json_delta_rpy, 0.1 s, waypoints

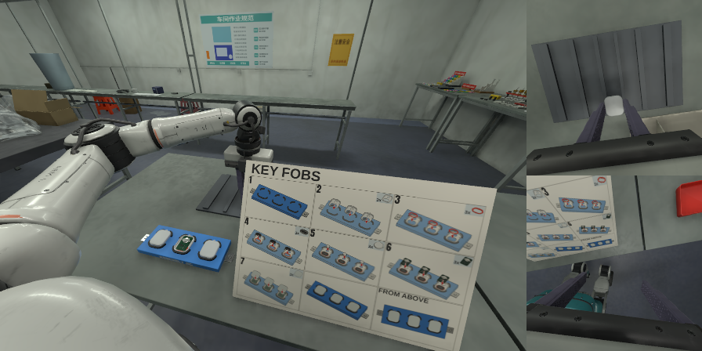R 300 -200 1072, 0 0 -100, 0 -100 0, 128. L 490 308 883, 1 0 -100, 32 -95 0, 41. Base. Camera 145 47 1262, 70 44 -57, 53 -85 0

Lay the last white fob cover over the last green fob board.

{"right": {"position": {"x": -0.4, "y": 0.3, "z": -0.1}, "rotation": {"roll": -0.1, "pitch": -0.1, "yaw": 0.0}}, "left": {"position": {"x": -87.8, "y": 65.3, "z": -0.2}, "rotation": {"roll": -0.2, "pitch": 0.5, "yaw": 0.3}, "grip": 0.31}, "base": {"forward": -0.8, "left": 0.0, "turn_left": 0.0}}
